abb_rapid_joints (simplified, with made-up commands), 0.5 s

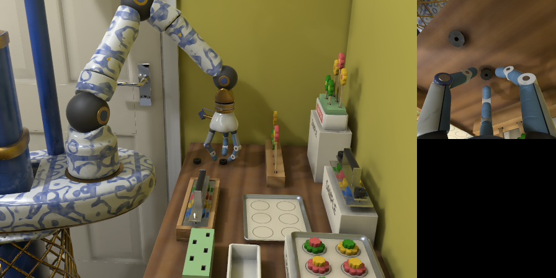R joints -51 35 -47 117 38 45 -28, 453 92 32, -1 1 -100, 99 15 -1, 39, tips 0 -28 147, 24 13 147, -24 14 147. Torso joints 472. Base. Camera 155 -1160 608, 18 91 -38, 98 -20 0
MoveAbsJ [-51.1,34.9,-47.5,116.8,37.5,45.2,-28.0], v10, fine, tool0;
g_MoveTo 39.0;
Set_thumb [0.0,-27.8,146.8];
Set_index [23.6,13.5,147.0];
Set_middle [-23.7,13.9,146.6];
Set_torso [472.3];
Set_base [0.0,0.0,0.0];

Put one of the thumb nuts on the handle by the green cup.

MoveAbsJ [-49.5,36.5,-45.3,117.2,39.5,43.0,-29.5], v40, fine, tool0;
Set_index [23.7,13.4,146.9];
Set_middle [-23.8,13.9,146.6];
Set_base [-0.1,-0.1,0.0];
